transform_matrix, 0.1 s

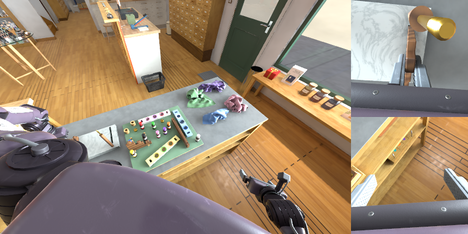R 370 -259 193, 64 0 -77, 1 -100 0, 110. L 123 762 128, -5 -3 -100, -76 65 1, 12. Base. Camera 120 34 793, 56 25 -79, 41 -91 0
right matrix: 0.766 0.006 0.643 0.370 0.007 -1.000 0.001 -0.259 0.643 0.004 -0.766 0.193; gripper: 0.110
left matrix: -0.651 -0.758 -0.046 0.123 -0.757 0.653 -0.032 0.762 0.054 0.014 -0.998 0.128; gripper: 0.012
base: 0.000 0.000 0.000

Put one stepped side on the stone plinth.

right matrix: 0.766 0.006 0.643 0.369 0.007 -1.000 0.001 -0.259 0.643 0.004 -0.766 0.193
left matrix: -0.652 -0.758 -0.022 0.121 -0.758 0.652 -0.015 0.761 0.026 0.007 -1.000 0.124; gripper: 0.000
